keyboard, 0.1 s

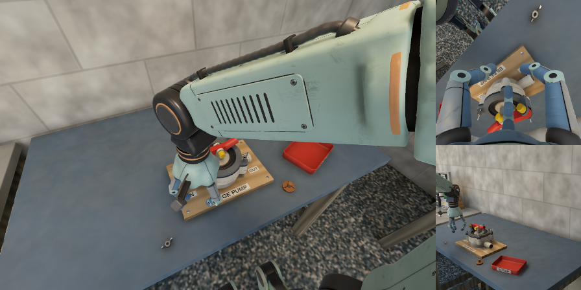R -43 420 235, 0 100 1, -71 0 70, 47, tips 0 -32 147, 27 16 147, -28 16 146. Base. Camera 546, 0 73 68, 100 0 0

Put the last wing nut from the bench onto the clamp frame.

> a15 f9 s15
